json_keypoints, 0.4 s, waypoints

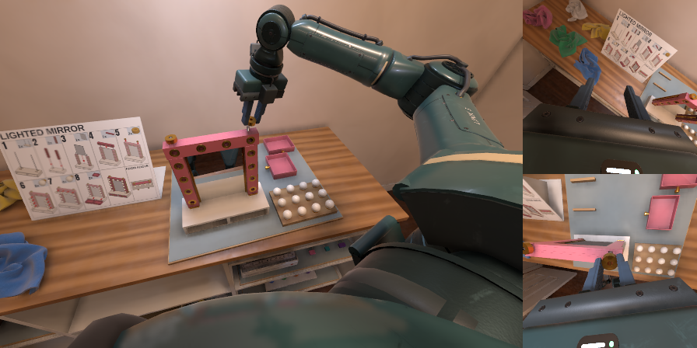R 508 -303 342, 26 13 -96, -7 -99 -15, 25. L 460 272 491, 70 6 -71, 9 -100 0, 54. Base. Head -35 44. Camera 97 -47 610, 59 -41 -70, -57 -82 0
{"right": {"points": [476.4, -318.5, 456.5, 509.5, -281.0, 345.1, 506.5, -325.5, 338.4]}, "left": {"points": [376.3, 264.5, 576.6, 463.7, 234.7, 491.5, 457.3, 308.6, 491.3]}, "base": [0.0, 0.0, 0.000], "head": [-0.611, 0.769]}

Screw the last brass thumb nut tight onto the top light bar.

{"right": {"points": [478.2, -317.7, 445.6, 510.6, -292.3, 332.4, 509.2, -312.3, 329.3]}, "left": {"points": [376.2, 264.5, 576.7, 463.6, 234.7, 491.5, 457.2, 308.6, 491.4]}}
